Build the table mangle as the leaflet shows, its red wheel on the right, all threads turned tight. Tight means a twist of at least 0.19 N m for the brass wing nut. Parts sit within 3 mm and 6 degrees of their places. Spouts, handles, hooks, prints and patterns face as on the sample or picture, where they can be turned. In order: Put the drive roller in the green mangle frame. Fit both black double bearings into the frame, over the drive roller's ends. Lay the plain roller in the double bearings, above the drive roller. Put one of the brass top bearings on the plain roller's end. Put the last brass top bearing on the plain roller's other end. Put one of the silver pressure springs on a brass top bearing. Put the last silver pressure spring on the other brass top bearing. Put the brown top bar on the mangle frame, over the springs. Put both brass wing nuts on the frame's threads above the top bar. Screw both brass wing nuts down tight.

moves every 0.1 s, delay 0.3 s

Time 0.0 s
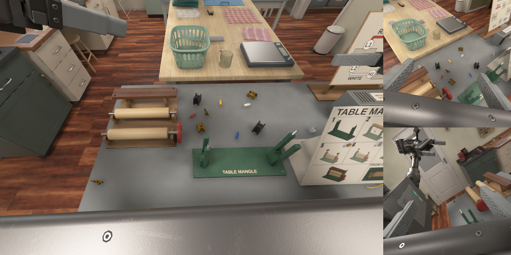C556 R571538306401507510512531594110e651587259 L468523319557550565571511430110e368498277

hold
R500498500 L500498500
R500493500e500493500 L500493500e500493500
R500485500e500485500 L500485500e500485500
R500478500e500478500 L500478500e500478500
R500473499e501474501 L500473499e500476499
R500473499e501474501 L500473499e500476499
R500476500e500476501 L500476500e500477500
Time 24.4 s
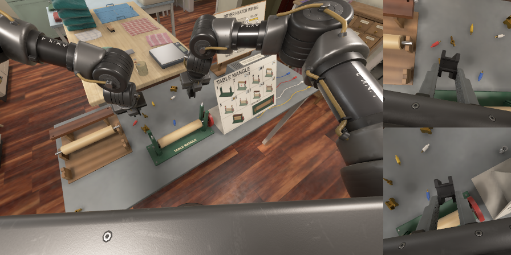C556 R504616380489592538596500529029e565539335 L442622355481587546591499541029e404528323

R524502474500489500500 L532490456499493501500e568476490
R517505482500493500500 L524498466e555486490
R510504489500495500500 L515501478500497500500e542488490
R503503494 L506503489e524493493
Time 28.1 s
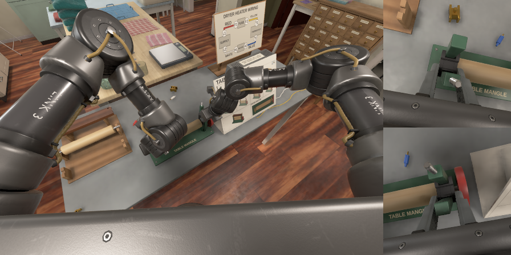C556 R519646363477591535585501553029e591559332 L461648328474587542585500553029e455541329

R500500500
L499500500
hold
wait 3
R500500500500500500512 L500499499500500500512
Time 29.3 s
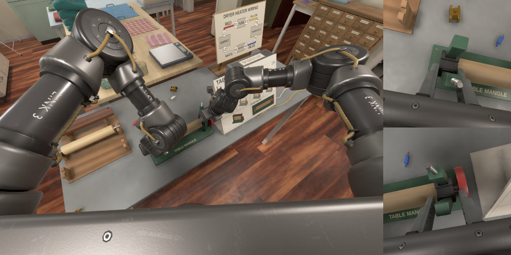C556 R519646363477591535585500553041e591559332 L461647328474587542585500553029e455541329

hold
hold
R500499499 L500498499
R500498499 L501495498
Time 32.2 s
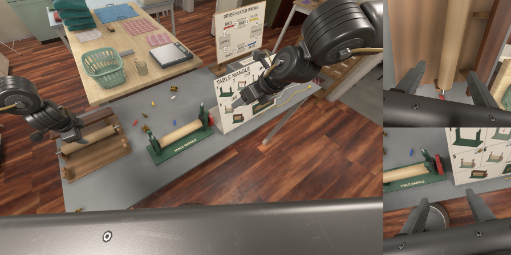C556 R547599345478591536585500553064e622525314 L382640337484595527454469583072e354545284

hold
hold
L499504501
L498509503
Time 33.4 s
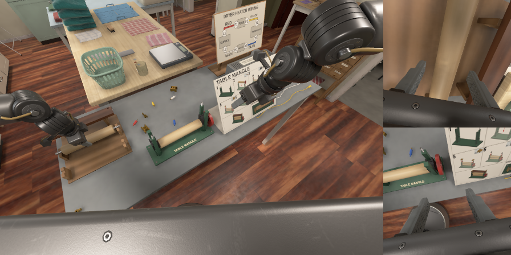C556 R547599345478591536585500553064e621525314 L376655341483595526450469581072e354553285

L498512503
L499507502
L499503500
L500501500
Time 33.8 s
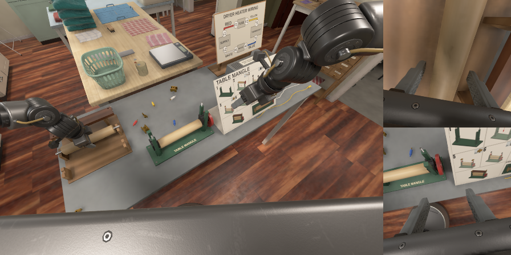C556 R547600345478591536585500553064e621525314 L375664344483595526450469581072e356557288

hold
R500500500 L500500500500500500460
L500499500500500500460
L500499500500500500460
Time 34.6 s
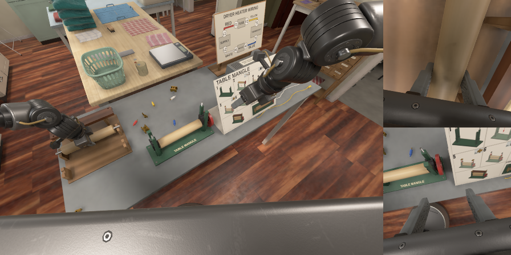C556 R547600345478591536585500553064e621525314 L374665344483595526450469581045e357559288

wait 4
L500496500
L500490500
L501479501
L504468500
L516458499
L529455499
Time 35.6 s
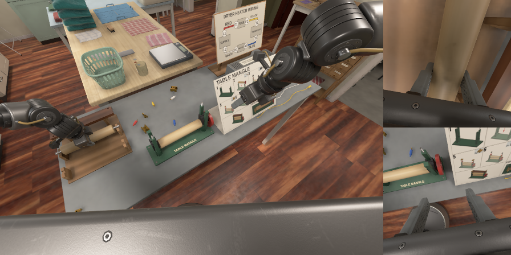C556 R547600345478591536585500553064e621525314 L374664344483595526450469581045e357558288

L544458501e514476520
L555464502e523477532
L561470502e531479539
L564473503e537482542
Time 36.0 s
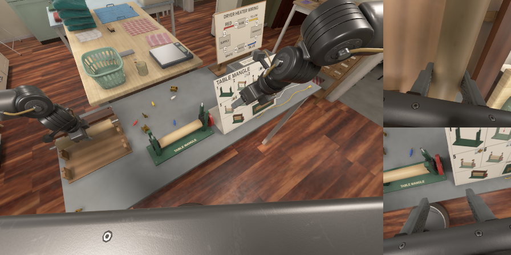C556 R547600345478591536585500553064e622525314 L380650344483595526450469581045e356551288

L566477503e544482544
L567479503e554475545
L567481503e560472542
L567481504500500500500e565470537
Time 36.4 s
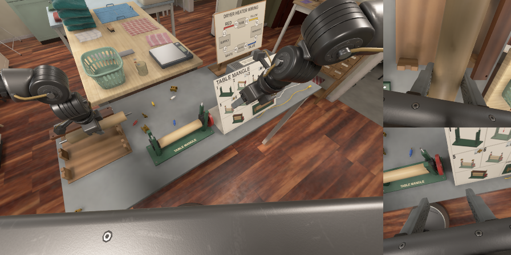C556 R547600345478591536585500553064e621525314 L402637344483595526450469581045e367543301

L567483504e568474531
L567484504e567478525
L566486504e566481519
L566486504e568479513
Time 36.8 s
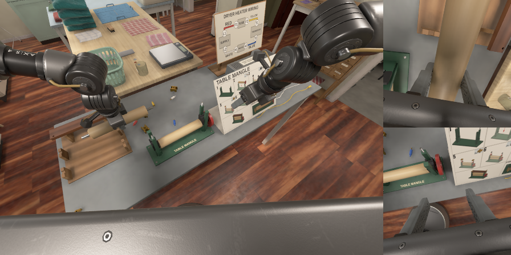C556 R547600345478591536585500553064e621525314 L429630345483595526450469581045e390533318

L567487505e568483509
L566490504e563492505
L563492504e557500503
L555495504e551501500
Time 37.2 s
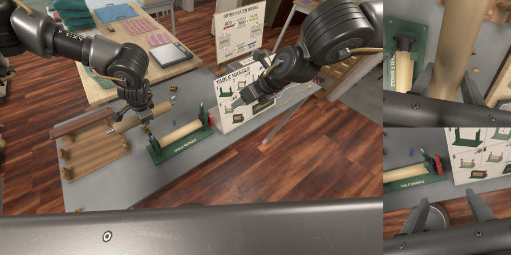C556 R547600345478591536585500553064e621525314 L456624347483595526450469581045e418524326

L541497502e540497497
L526499501e531491494
L512499500e516491495
hold
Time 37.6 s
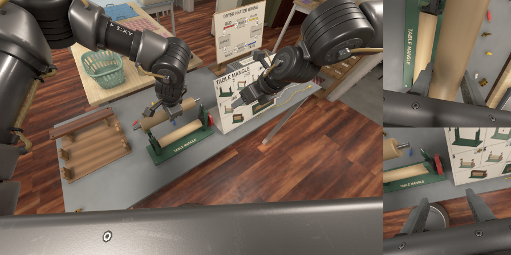C556 R547600345478591536585500553064e621525314 L480621349483595526450469581045e441523327

hold
hold
hold
L500503499
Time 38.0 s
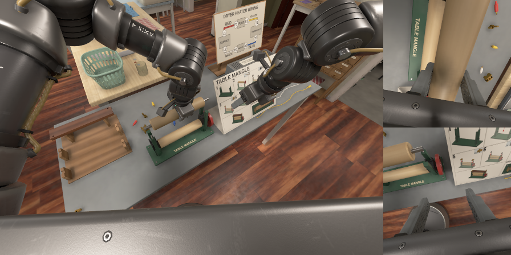C556 R547600345478591536585500553064e621525314 L487621349483595526450469581045e450521326

L500509499
L500518499
L499526499
L499532499
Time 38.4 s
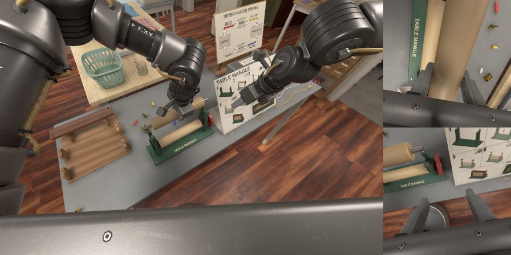C556 R547600345478591536585500553064e621525314 L487622349483595526450469581045e450521325

L500534499
L500531499
L500526499
L500520499e501523503
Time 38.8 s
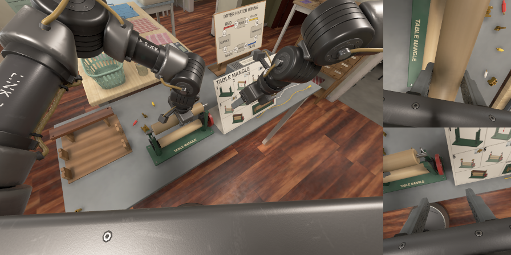C556 R547600345478591536585500553064e621525314 L487632349483595526450469581045e451529328

L500516499e498522503
L500512499e499517502
L500510499e501511501
L500507499e503506500
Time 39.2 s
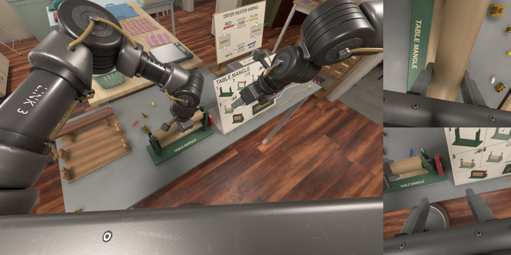C556 R547600345478591536585500553064e621525314 L487644349483595526450469581045e452539329

L500503499e502503500
Le502501500
hold
L499499500
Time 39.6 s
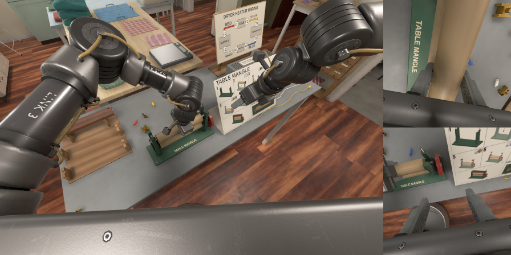C556 R547600345478591536585500553064e621525314 L487649349483595526450469581045e452545330

hold
hold
L500500499500500500515
hold
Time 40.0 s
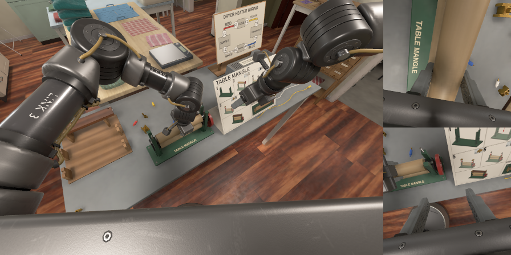C556 R547600345478591536585500553064e621525314 L487649349483595526450469581045e452545330

hold
hold
L500498500
L501495499
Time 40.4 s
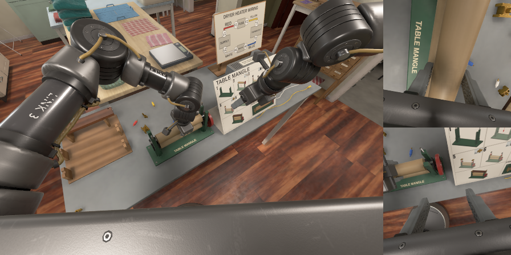C556 R547600345478591536585500553064e621525314 L487650349483595526450469581056e452545330

L502488497
L504479493
L502471493498505501500
L496467495495512502500e490469497
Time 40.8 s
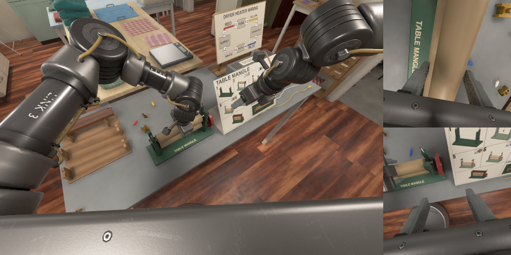C556 R547600345478591536585500553064e621525314 L487649349483595526450469581060e452545330

L483468500493519502500
L470472506491524502500
L459481511491526502496
L454493515491527502500
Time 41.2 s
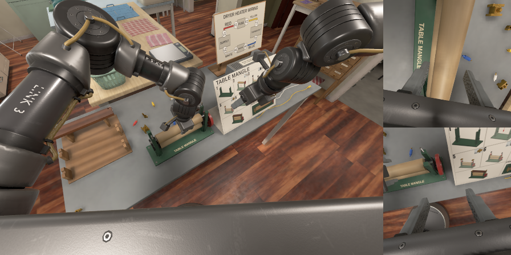C556 R547600345478591536585500553064e621525314 L488638347484596525456471585060e450536329

L453505517491528502489e454496497
L454514518491529501500e459503497
L457521517492529500494e460516498
L460527516492529499500e464526499
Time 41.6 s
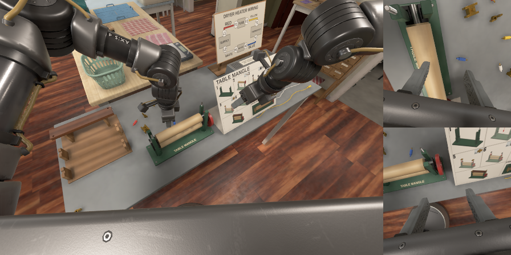C556 R547599345478591536585500553064e621525314 L473630350488598518489481598059e433527329

L462532515493529499494e466531498
L463535515493529499500e472534498
L466535513494528498500e475536497
L471532511495526498500e482533497
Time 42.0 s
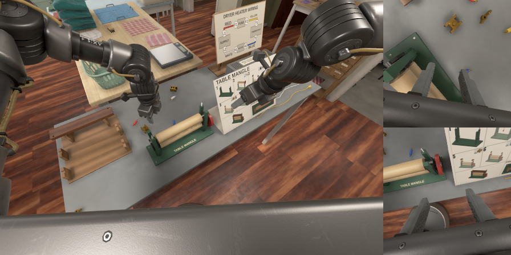C556 R547600345478591536585500553064e621525314 L456638357494599510528493596043e416532328

L478526508497521498500e489526497
L484517506498514499500e494517498
L491509504499508499500e497509499
Le498506499
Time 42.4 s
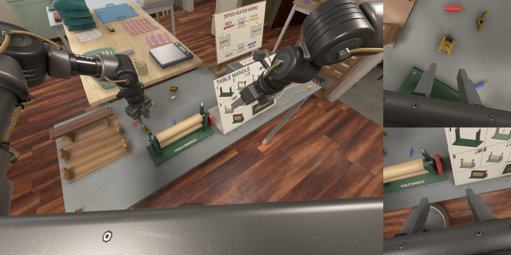C556 R547599345478591536585500553064e621525314 L442651363498600502562499578037e407546327

hold
hold
hold
L500504499
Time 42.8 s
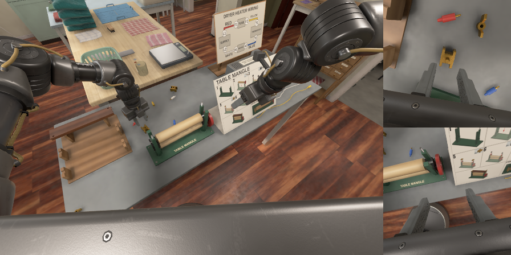C556 R547600345478591536585500553064e621525314 L438657365500600500573500569037e405551326

L500509500
L500516500
L500520501
L500522500
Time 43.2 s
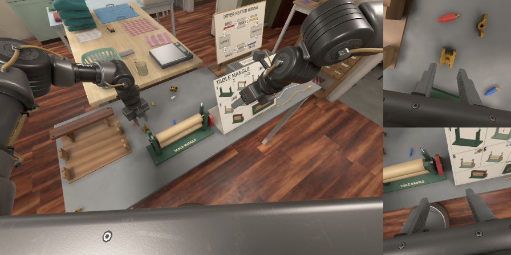C556 R547600345478591536585500553064e621525314 L438658365500600500573500569037e405552326

L500521500
L500515499
L500509499
L499504500
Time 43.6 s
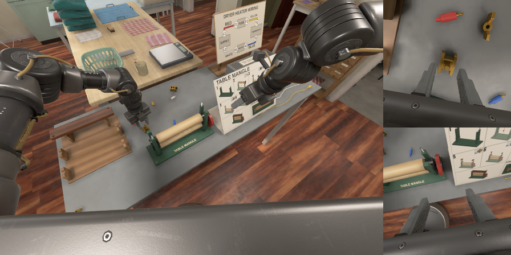C556 R547600345478591536585500553064e621525314 L438666365500600500573500569037e407557327

hold
hold
hold
L500499500500500500463
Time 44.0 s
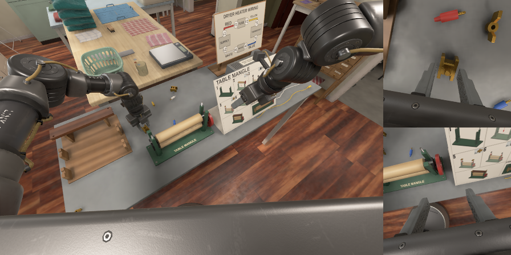C556 R547600345478591536585500553064e621525314 L438669365500600500573500569037e408561327

hold
hold
hold
hold
hold
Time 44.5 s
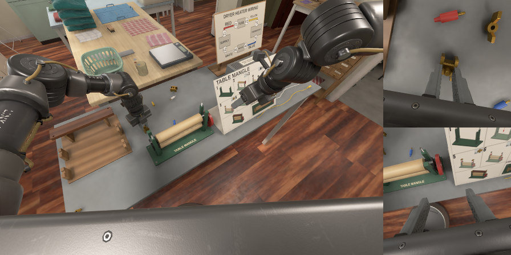C556 R547600345478591536585500553064e621525314 L438669365500600500573500569011e408561327

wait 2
L500496499
L501489499
L501476499
L502463497500501500500
L506450493500503500500e490461498
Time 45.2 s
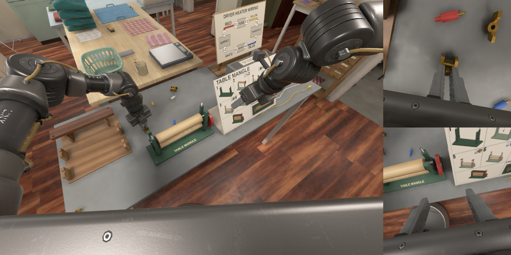C556 R547600345478591536585500553064e621525314 L438668365500600500573500569010e408561327

L509443488500505500500e491456496
L512440482500506500500e492454494
L515441478499506500500
L518444474499505500500
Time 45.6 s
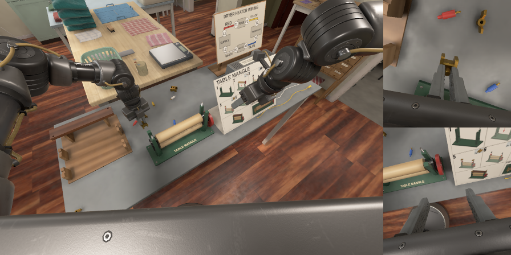C556 R547600345478591536585500553064e621525314 L439653363500600500574500567010e404551326

L520447470499505500500
L524453463500506500500
L526460459500506500500
L526473457499505500500
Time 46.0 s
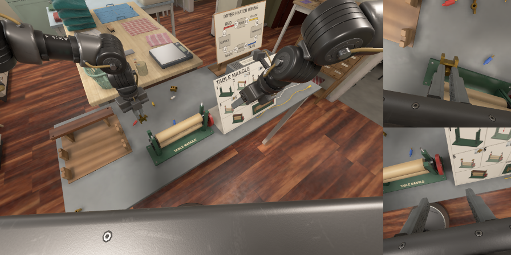C556 R547600345478591536585500553064e621525314 L445630354500600500579500561010e401533323

L525484459499504500500e512485500
L519495468499503500500e512491502
L513500480499502500500
L506502490
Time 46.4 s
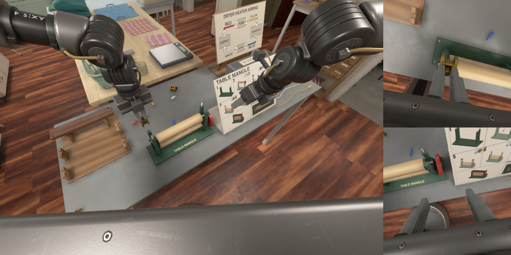C556 R547600345478591536585500553064e621525314 L455616338500600501583500555010e401522321

hold
L500500499
hold
hold
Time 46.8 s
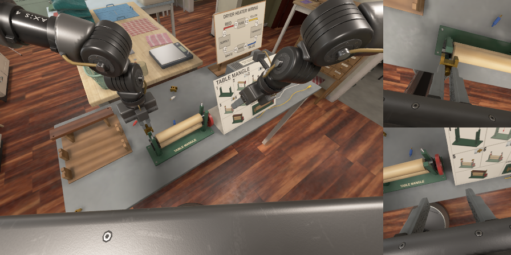C556 R547600345478591536585500553064e621525314 L459616330500600500585500553010e405520321

L501502500
L501505500
L500509500
L500513500
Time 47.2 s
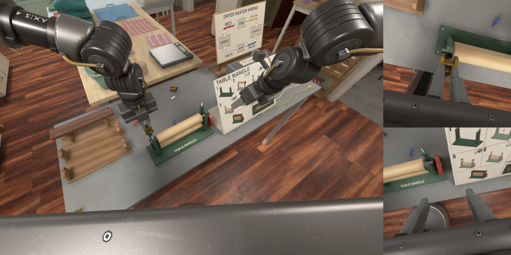C556 R547600345478591536585500553064e621525314 L459616330500600500585500553010e405520321

L500517500
L500518500501500499500
L500520500
L500522500
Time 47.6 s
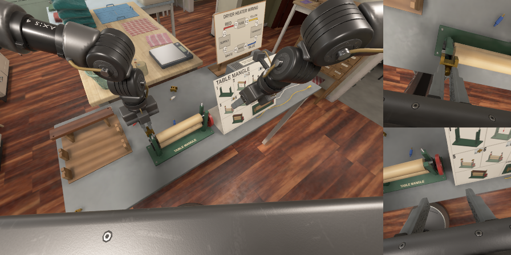C556 R547600345478591536585500553064e621525314 L460620330500600500585501553010e406523322

L500524500
L500525500
L500523499
L500519499e505512503
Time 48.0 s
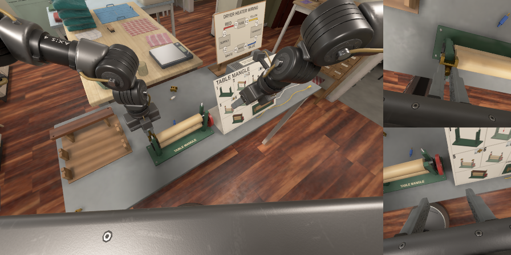C556 R547600345478591536585500553064e621525314 L460629331501600500585499553010e406530324

L500512500
L500506500
hold
hold
